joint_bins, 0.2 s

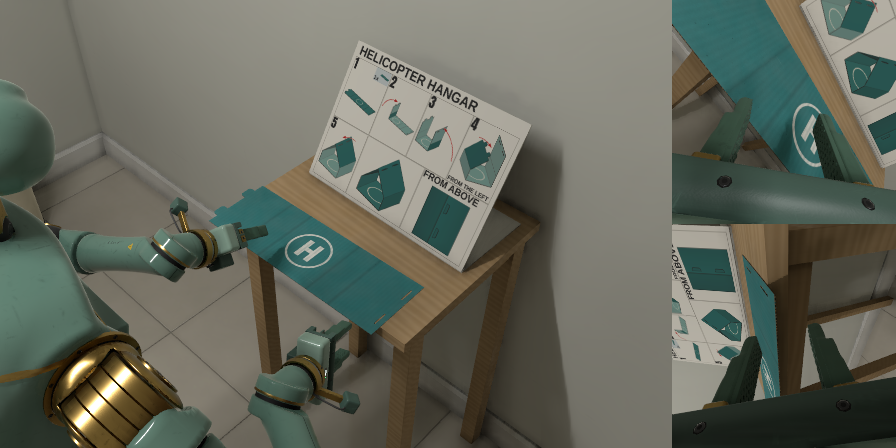R joints 32 55 -62 127 -8 -60 -3, 505 -184 12, 90 23 -37, -32 -21 -92, 44. L joints 41 21 -60 119 14 -110 -38, 541 95 49, 88 10 -47, 39 -71 58, 57. Torso joints 240. Base. Camera -66 -723 1008, 53 51 -68, 69 -72 -1

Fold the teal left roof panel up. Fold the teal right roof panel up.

128 128 128 128 128 128 128 101 108 126 127 126 85 126 168 123 128 128 128 128
